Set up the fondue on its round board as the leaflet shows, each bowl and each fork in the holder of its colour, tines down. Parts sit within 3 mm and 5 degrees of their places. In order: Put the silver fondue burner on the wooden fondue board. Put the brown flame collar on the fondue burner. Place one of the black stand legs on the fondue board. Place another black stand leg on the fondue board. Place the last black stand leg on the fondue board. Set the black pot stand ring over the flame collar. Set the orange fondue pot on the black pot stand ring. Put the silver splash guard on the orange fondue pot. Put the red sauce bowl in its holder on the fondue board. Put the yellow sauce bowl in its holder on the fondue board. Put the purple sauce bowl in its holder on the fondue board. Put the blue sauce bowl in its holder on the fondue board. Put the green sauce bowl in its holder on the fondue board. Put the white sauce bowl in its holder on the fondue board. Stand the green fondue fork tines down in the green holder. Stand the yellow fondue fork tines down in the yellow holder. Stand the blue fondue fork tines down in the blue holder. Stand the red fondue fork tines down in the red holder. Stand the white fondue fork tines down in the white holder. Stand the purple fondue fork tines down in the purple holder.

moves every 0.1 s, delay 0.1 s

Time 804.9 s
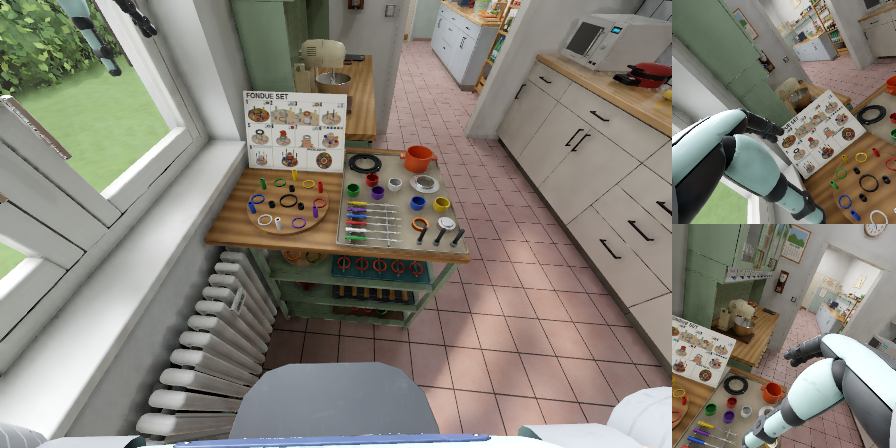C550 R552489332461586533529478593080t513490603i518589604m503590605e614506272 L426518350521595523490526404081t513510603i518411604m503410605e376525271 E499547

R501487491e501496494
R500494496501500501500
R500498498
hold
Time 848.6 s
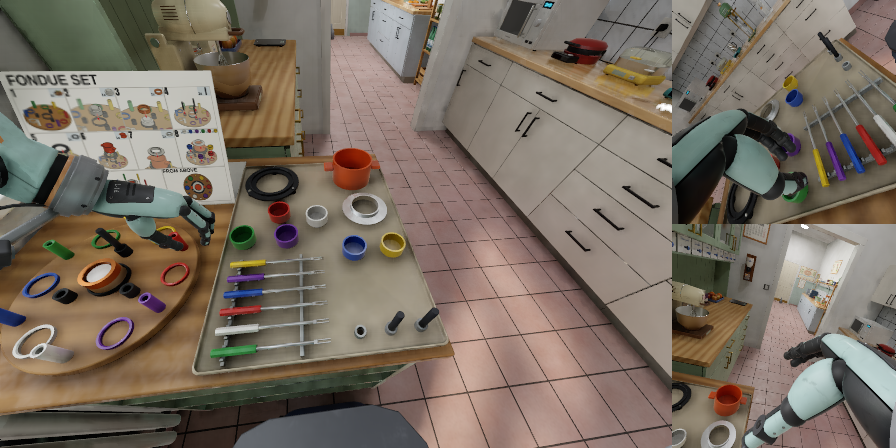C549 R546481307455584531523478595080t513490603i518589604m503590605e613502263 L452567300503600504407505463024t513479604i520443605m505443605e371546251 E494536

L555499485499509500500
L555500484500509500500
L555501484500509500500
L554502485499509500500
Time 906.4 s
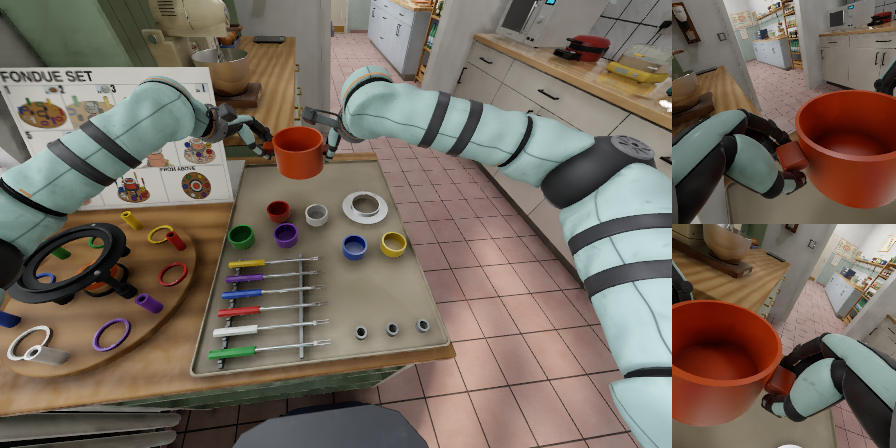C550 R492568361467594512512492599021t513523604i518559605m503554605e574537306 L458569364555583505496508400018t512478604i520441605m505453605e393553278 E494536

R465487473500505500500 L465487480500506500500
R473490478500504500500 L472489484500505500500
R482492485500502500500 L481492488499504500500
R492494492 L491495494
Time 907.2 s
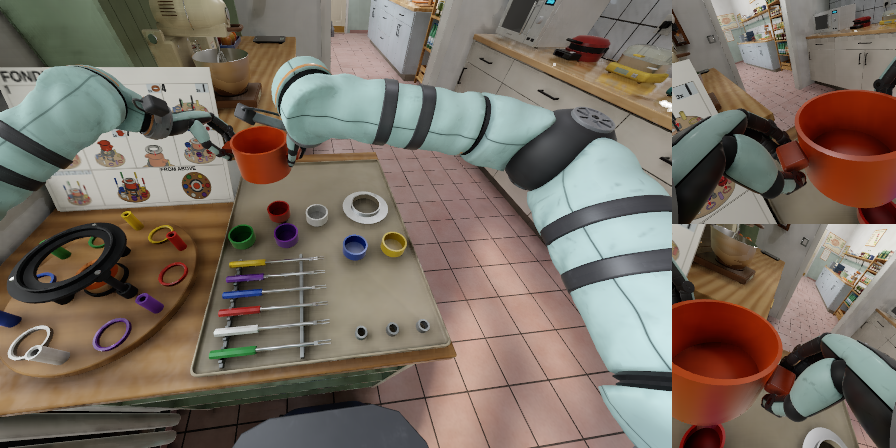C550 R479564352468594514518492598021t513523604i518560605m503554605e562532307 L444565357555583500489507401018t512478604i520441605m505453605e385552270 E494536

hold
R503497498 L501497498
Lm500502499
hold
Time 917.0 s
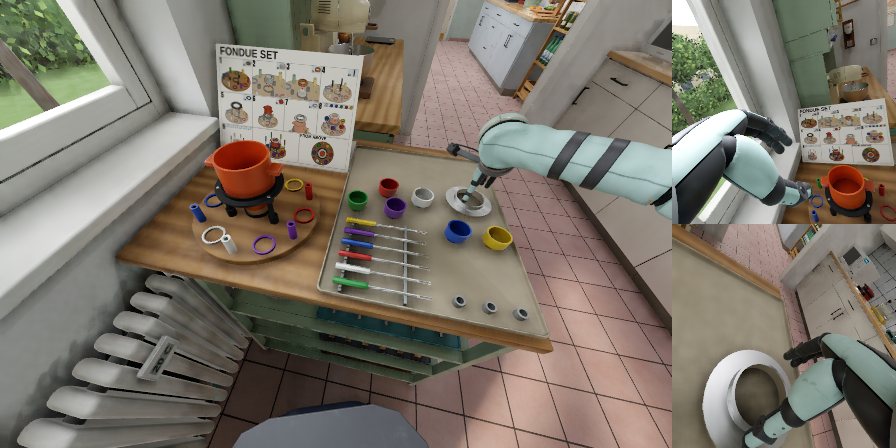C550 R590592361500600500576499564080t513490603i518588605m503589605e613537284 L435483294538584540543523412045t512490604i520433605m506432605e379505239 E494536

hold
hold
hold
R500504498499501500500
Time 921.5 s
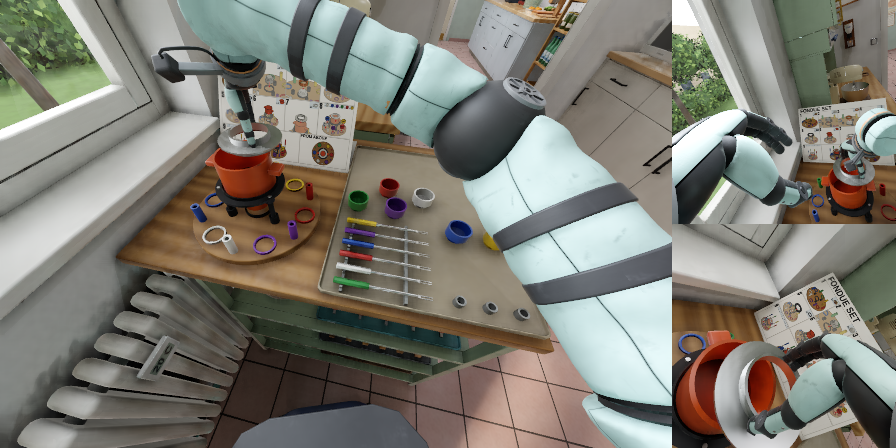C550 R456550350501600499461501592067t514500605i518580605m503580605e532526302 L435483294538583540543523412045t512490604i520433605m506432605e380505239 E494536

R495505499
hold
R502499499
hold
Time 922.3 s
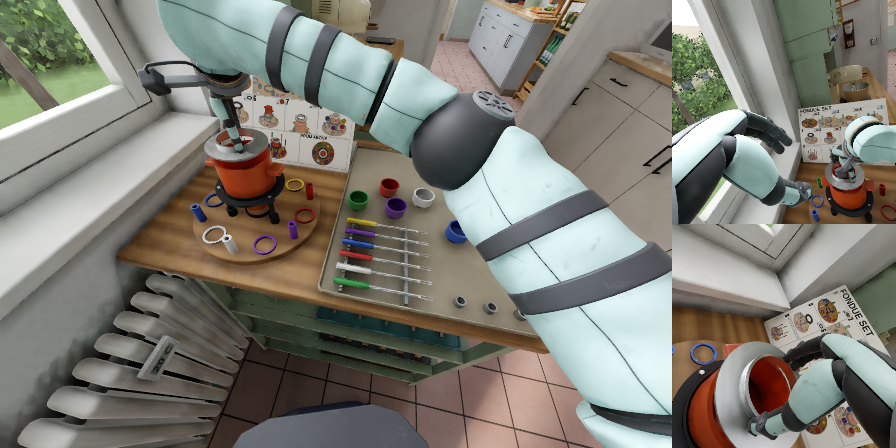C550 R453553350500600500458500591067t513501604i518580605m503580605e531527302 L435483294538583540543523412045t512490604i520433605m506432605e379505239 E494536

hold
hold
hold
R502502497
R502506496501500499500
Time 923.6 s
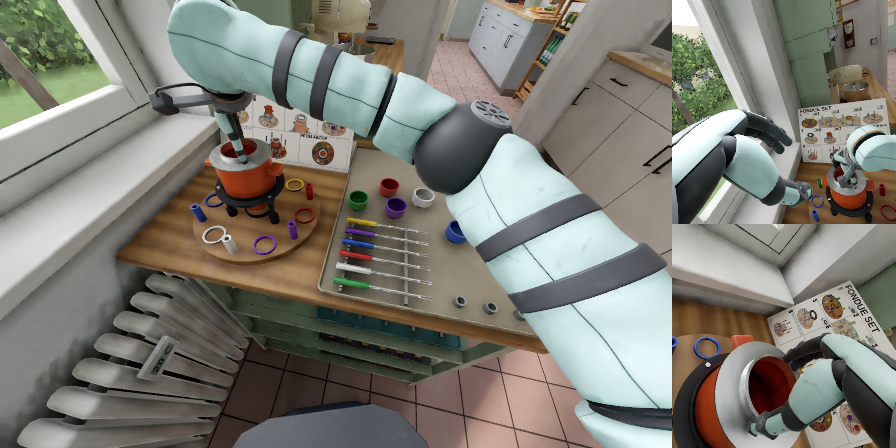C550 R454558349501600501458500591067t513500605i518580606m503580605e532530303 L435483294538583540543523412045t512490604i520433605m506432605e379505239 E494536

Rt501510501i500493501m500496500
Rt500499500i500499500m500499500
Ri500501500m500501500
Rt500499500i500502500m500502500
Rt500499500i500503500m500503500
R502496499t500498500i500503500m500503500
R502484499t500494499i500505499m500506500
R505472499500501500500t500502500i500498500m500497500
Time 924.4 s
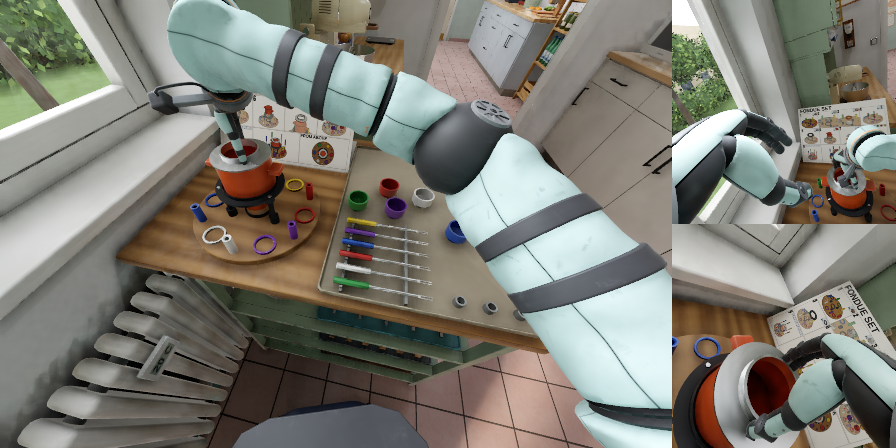C550 R454556349501600501458500591074t513496604i518585605m503583605e532528303 L435483294538583540543523412045t512490604i520433605m506432605e379505239 E494536

R521474503500505500500t500505500i500494500m500495500
R538483508500510500500m500495500
R548498510500513500500i500495500m500496500
R553509511500513500500t500506500
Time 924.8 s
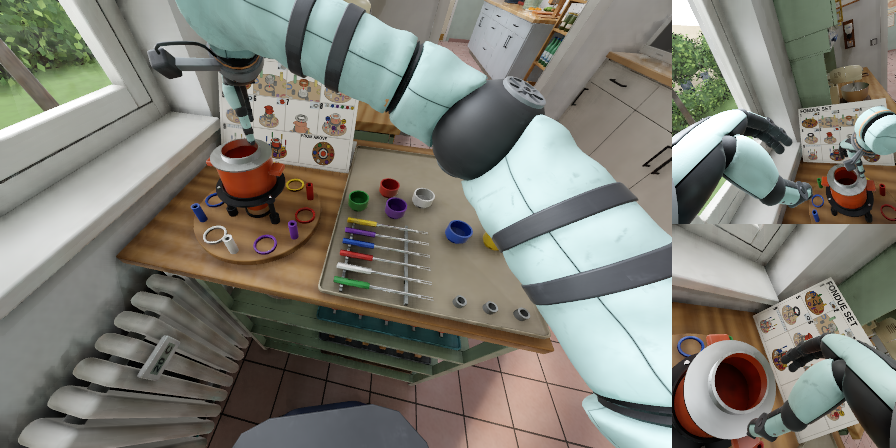C550 R465548352501600501468499595067t513500604i518579605m503580605e543525305 L435483294538583540543523412045t512490604i520433605m506432605e380505239 E494536

R553514512500513500500t500501500
R551517511500514500500
R550519510499514500500
R550520510499513500500
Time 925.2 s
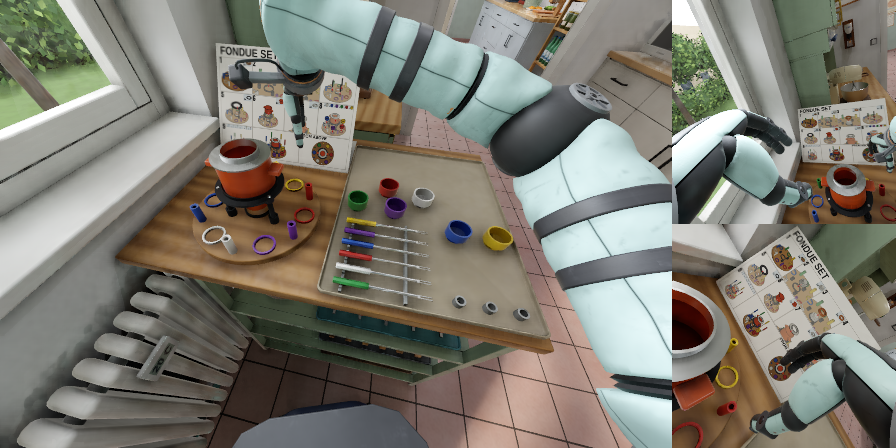C550 R487555357500600501488499599063t513502604i518578605m503578605e561528307 L435483294538583540543523412045t512490604i520433605m506432605e379505238 E494536

R550522511499513500500e533507498
R549523511499513500500
R548524510500513500500
R547525510500513500500
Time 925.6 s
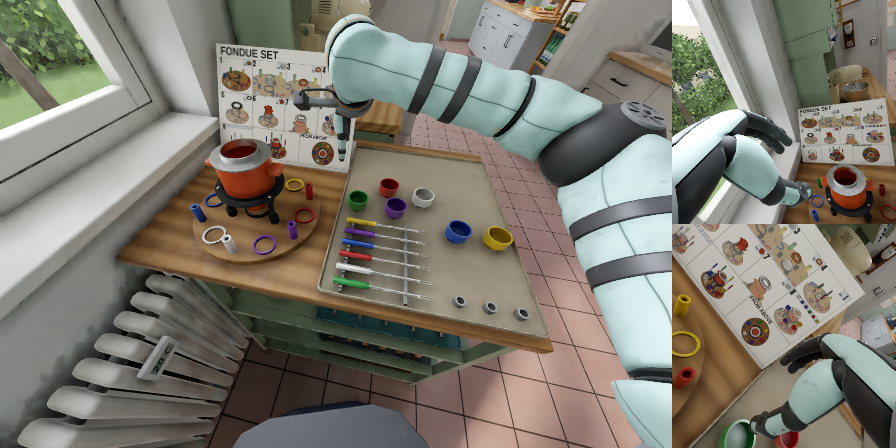C550 R509565362500600501508499600063t513502604i518578605m503578605e576532305 L435483294538583540543523412045t512490604i520433605m506432605e379505239 E494536

R545527510499512499500
R544529510499511499500
R540530509500511500500
R534530507501509500500
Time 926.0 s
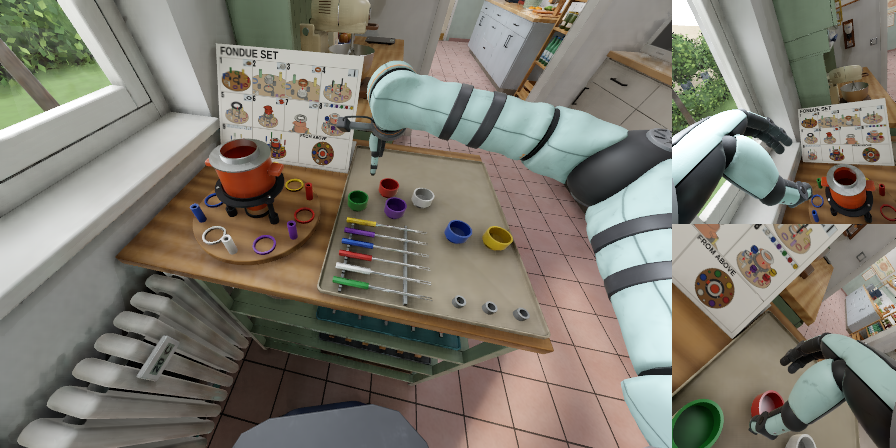C550 R528578367500600500526500596063t513502604i518578605m503578605e586538303 L435483294538583540543523412045t512490604i520433605m506432605e379505239 E494536

R523525504500506500500
R512518501500503500500
R504509500
hold
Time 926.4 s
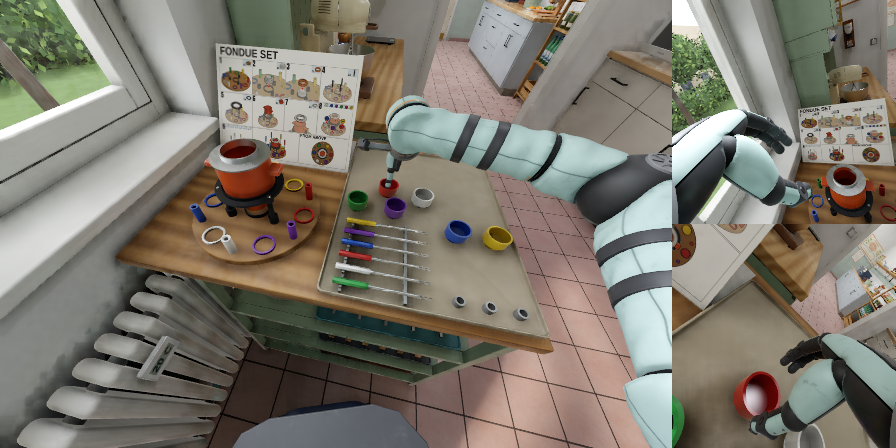C550 R537589369500600500534500594063t513502604i518578605m503578605e589542302 L435483294538584540543523412045t512490604i520433605m506432605e379505239 E494536

hold
hold
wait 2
R499498499
hold
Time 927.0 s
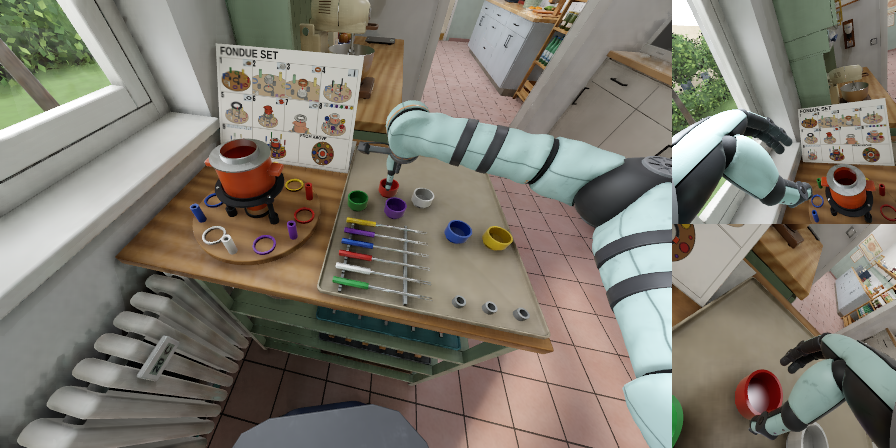C550 R537589370500600500534500594063t513502604i518578605m503578605e589542302 L435483294538584540543523412045t512490604i520433605m506432605e379505239 E494536

hold
hold
R501506499500501500500
R501514499t500504500i500497500m500497500
R501514499t500506500i500495500m500495500
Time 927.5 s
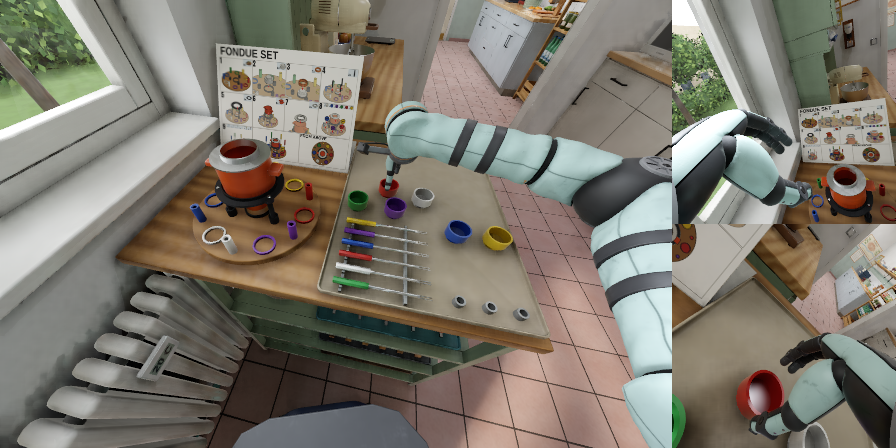C550 R537592370500600500535500594063t513502604i518578605m503578605e589544302 L435483294538583540543523412045t512490604i520433605m506432605e379505239 E494536

R501511498i500495500
R500505498t500505500i500495500m500495500
R500500499t500505500i500495500m500495500
Rt500505500i500495500m500495500
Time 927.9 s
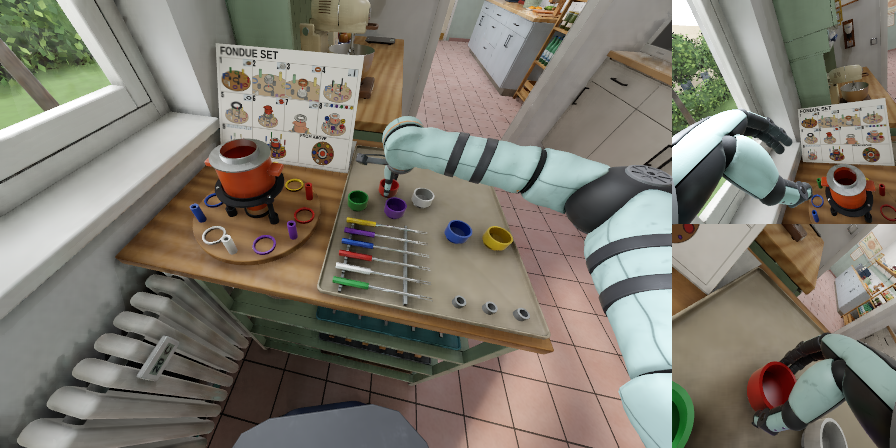C550 R537596369500600500535500594051t513508604i518572605m503572605e589546302 L435483294538584540543523412045t512490604i520433605m506432605e379505239 E494536

Rt500505500i500495500m500495500
Rt500499500i500501500m500495500
Rt500503500i500498500m500499500
Rt500511499i500494499m500498499
Rt501519498i500489499m500496499
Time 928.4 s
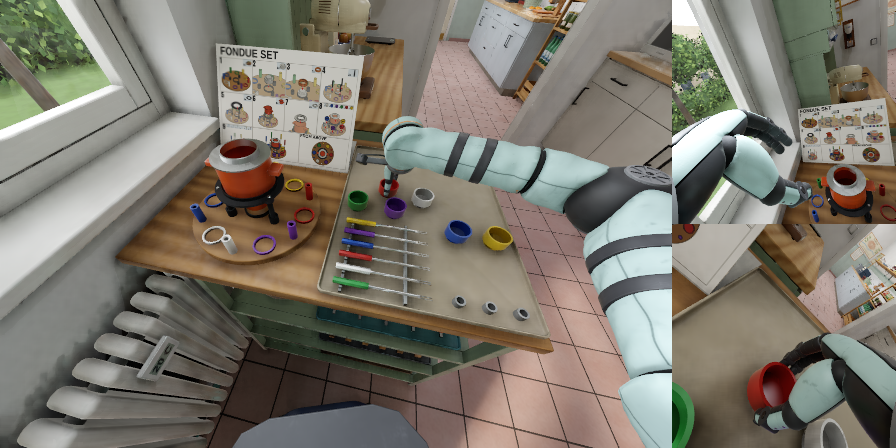C550 R537596370500600500535500594046t513510604i518569605m503568605e589546302 L435483294538584540543523412045t512490604i520433605m506432605e379505239 E494536

Rt501519497i500489499m501495499
R500497499t501519497i499488499m501493499
R499490498i499487499
R497482497
R486475492500498500500
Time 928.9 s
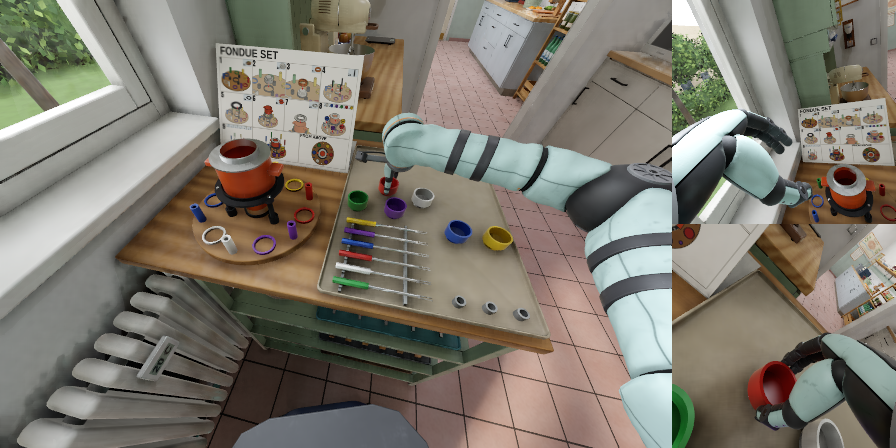C550 R536592369500600500535500594044t513511604i518569606m503568605e589544302 L435483294538584540543523412045t512490604i520433605m506432605e379505238 E494536

R474472486500496500500
R465476483500495500500
R459482480500495500500
R457487479500494500500
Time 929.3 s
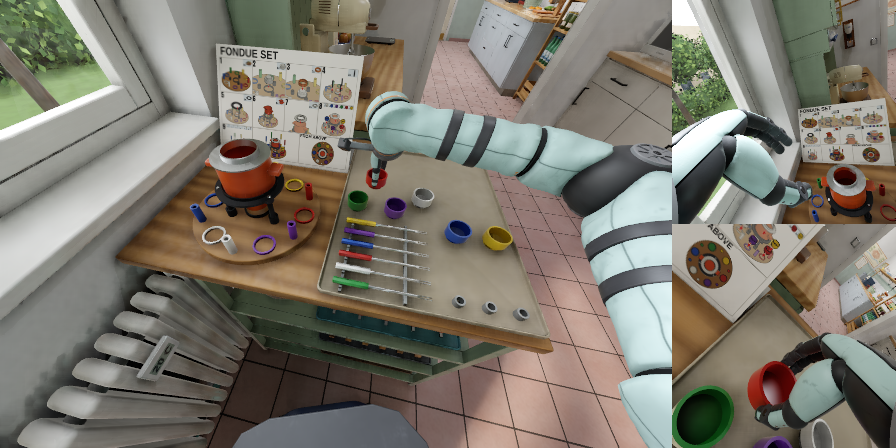C550 R521583362500600500528500596044t513511604i518569606m504568605e582539305 L435483294538584540543523412045t512490604i520433605m506432605e379505239 E494536

R457490479499494500500
R457494479499494500500
R456497478500494500500
R456500478500494500500
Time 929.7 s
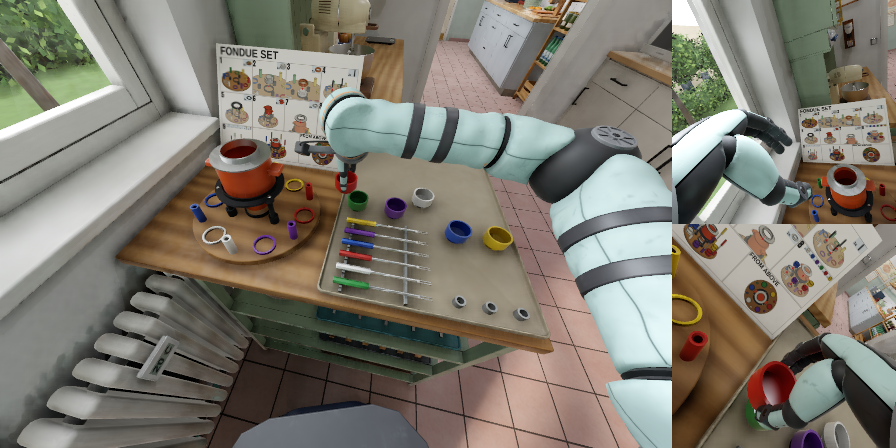C550 R501580353501600500519500598044t513511604i518569606m504568605e569536308 L435483294538584540543523412045t512490604i520433605m506432605e379505239 E494536

R458504479500494500500
R462510481500494501500
R469515484500495501500
R481516489
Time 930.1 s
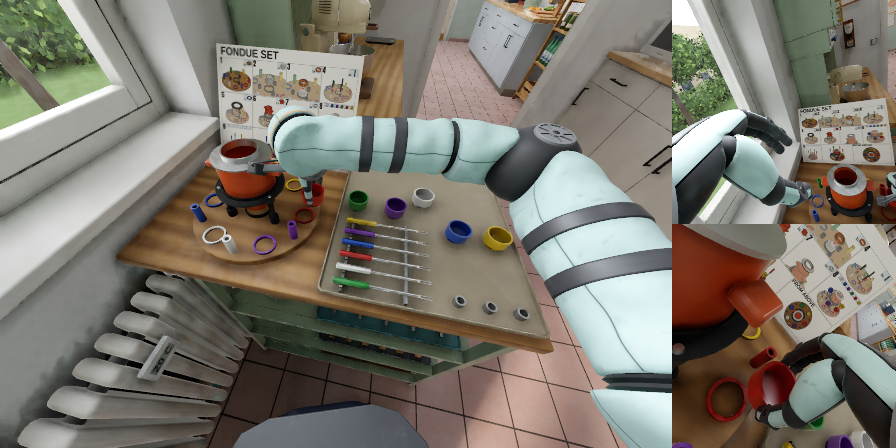C550 R484585345501600500511500599044t513511604i518569606m504568605e556538309 L435483294538583540543523412045t512490604i520433605m506432605e379505239 E494536

R492514494500499500500
R498507498
hold
R501498499500500501500
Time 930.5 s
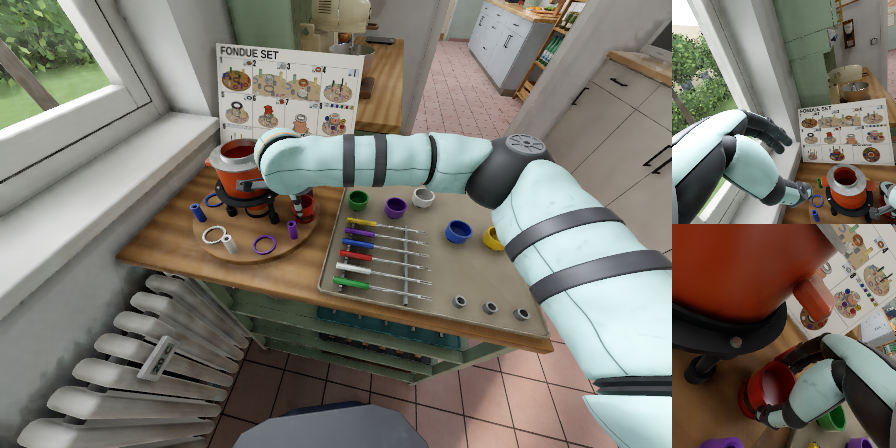C550 R482589344501600500510500600044t513511604i518569606m504568605e553541309 L435483294538584540543523412045t512490604i520433605m506432605e379505239 E494536

hold
hold
R502501498500500501500
R503504497501500502500
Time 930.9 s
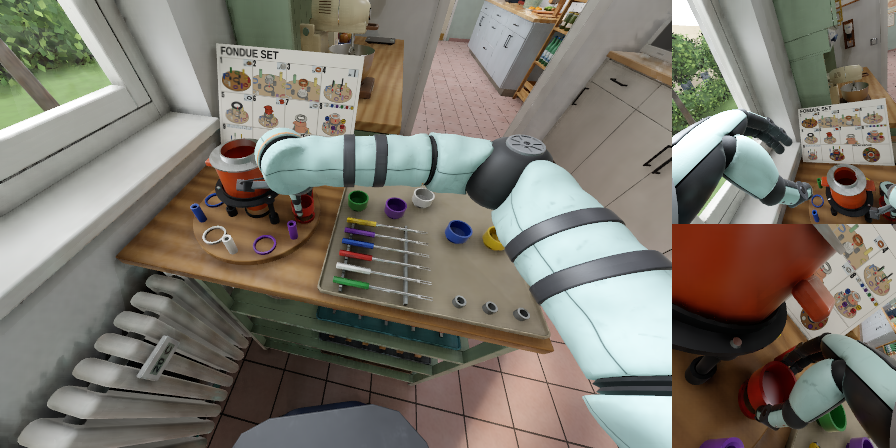C550 R482590344500600500510500600044t513511604i518569606m504568605e554541309 L435483294538583540543523412045t512490604i520433605m506432605e379505239 E494536

R503505498
R502505499
R501502499
hold
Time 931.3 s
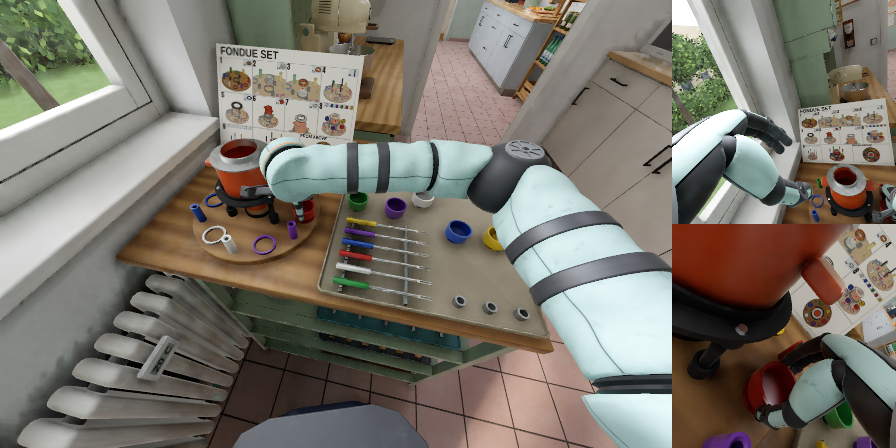C550 R482592343499600500510500600044t513511604i518569606m504568605e555543309 L435483294538583540543523412045t512490604i520433605m506432605e379505239 E494536

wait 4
R502499499
hold
hold
hold
Rt501509499i500494499m500497499
Rt500501500i500499500m500499500
Rt500499500i500501500m500501500
Rt500499500i500502500m500502500
Rt500498500i500502500m500503500
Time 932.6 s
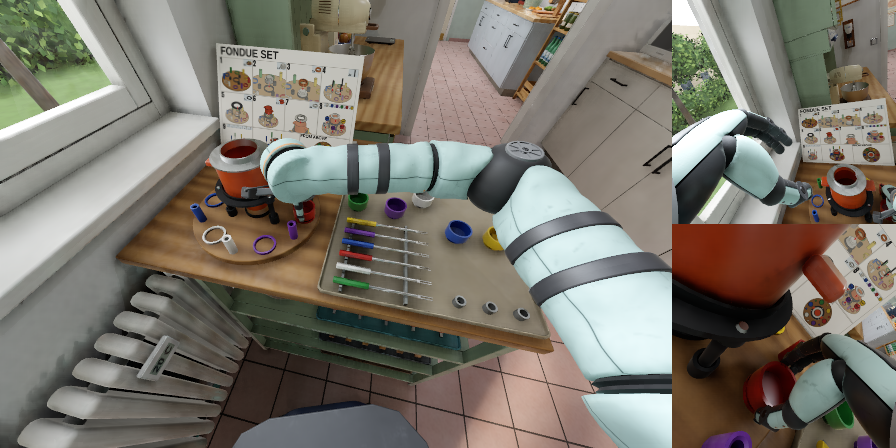C550 R482593343499600500510500600048t513509604i518571605m503570605e555543309 L435483294538583540543523412045t512490604i520433605m506432605e379505239 E494536

R501496499t500498500i500503500m500503500
R501484499t500491500i500507500m500507500
R504472499t500493500i500506500
R517469496500502500500i500504500
R532471494499504500500m500502500
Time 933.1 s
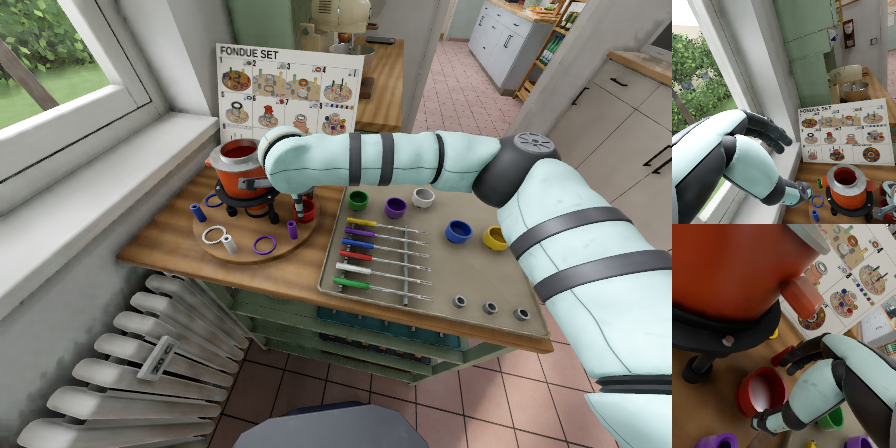C550 R484585343499600501510500599061t513502605i518577606m503576605e558537309 L435483294538583540543523412045t512490604i520433605m506432605e379505239 E494536

R544479493499505500500m500501500
R550486493500507500500
R552492492499507500500
R552495491499507499500
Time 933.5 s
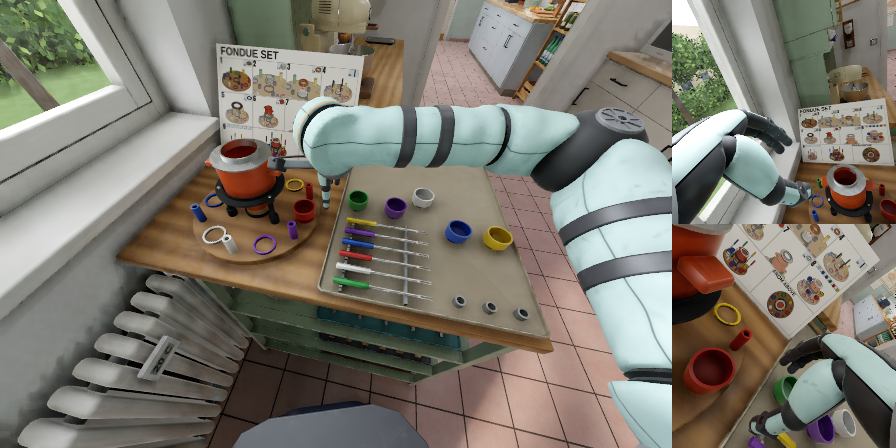C550 R503577341498600501519500598063t513501605i518577606m503577605e577530305 L435483294538583540543523412045t512490604i520433605m506432605e379505239 E494536

R552496491499507499500
R552497492499507499500
R553499492499507499500
R553500492499508499500
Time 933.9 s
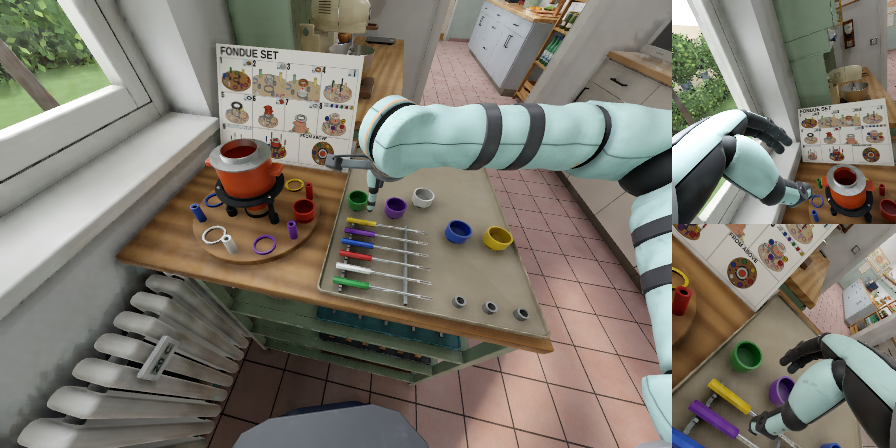C550 R526576337498600501529500596063t513501605i518577606m503577605e595528296 L435483294538583540543523412045t512490604i520433605m506432605e379505239 E494536

R553501491499508499500
R552502491499507499500
R552503492499507499500
R552504492500507499500
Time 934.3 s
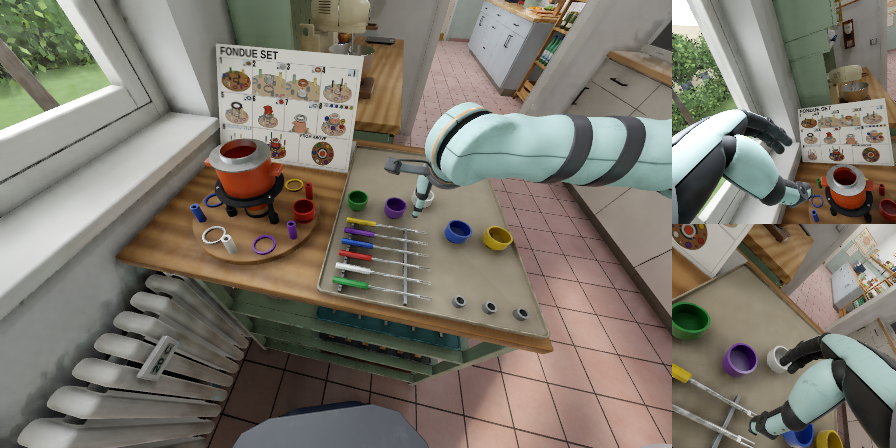C550 R549577334498600500539500592063t513501605i518577606m503577605e612527283 L435483294538583540543523412045t512490604i520433605m506432605e379505239 E494536

R551505491500507499500
R550506492499507499500
R550508492499507499500
R549510492500507499500
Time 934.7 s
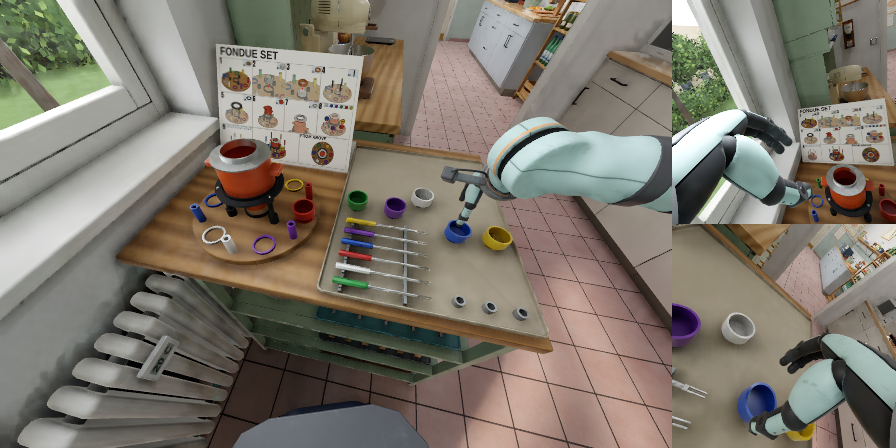C550 R571580331499600500549501587063t513501605i518577606m503577605e623527266 L435483294538583540543523412045t512490604i520433605m506432605e379505239 E494536

R546513492500506499500
R540515493500506500500
R526515495500504500500
R513513497
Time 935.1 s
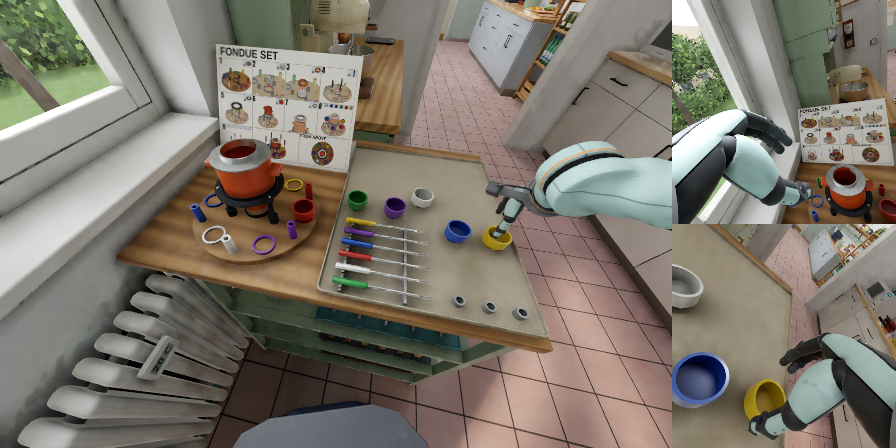C550 R590587328499600500557501582063t513501605i518577606m503577605e627526254 L435483294538584540543523412045t512490604i520433605m506432605e379505239 E494536

R505507499500501499500
hold
R500499499
hold
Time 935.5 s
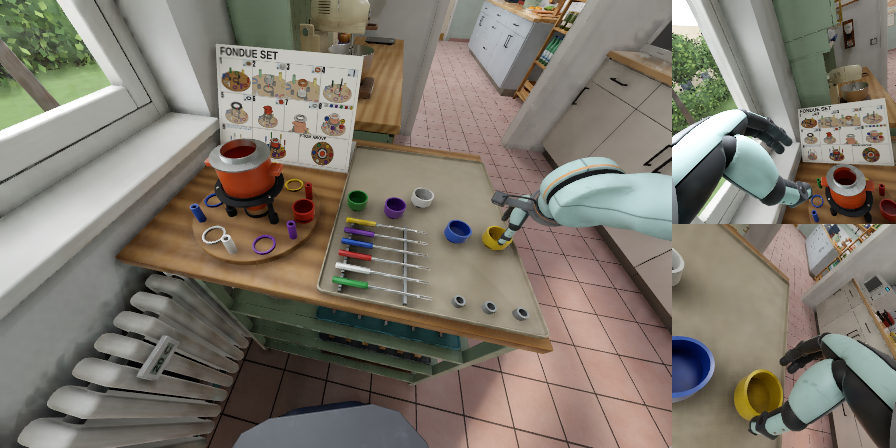C550 R592590328500600500557500582063t513501605i518577606m503577605e627526254 L435483294538584540543523412045t512490604i520433605m506432605e379505239 E494536

R500499498
R499505498
R498512498t500503500i500498500m500497500
R498512499t500505500i500496500m500495500
R498509499
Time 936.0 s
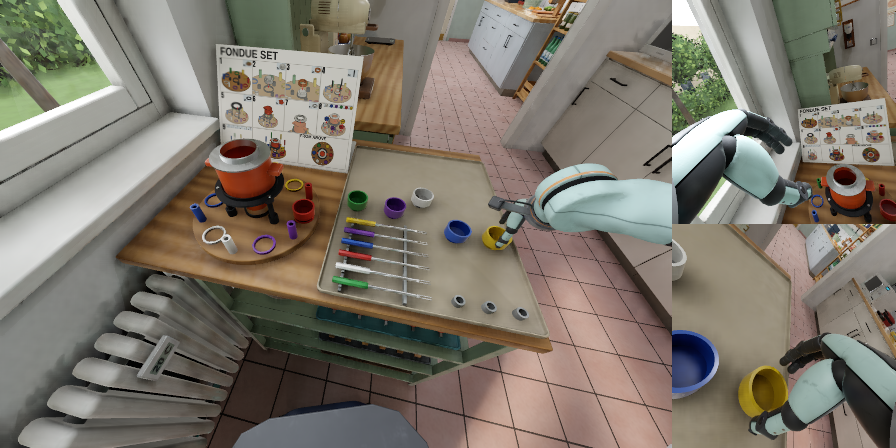C550 R592594328500600500558500582061t513502605i518576606m503576605e627527256 L435483294538584540543523412045t512490604i520433605m506432605e379505239 E494536

R499505499t500505500i500496500m500495500
R500500499t500505500i500496500m500495500
Ri500496500m500495500
Rt500504500i500496500m500495500
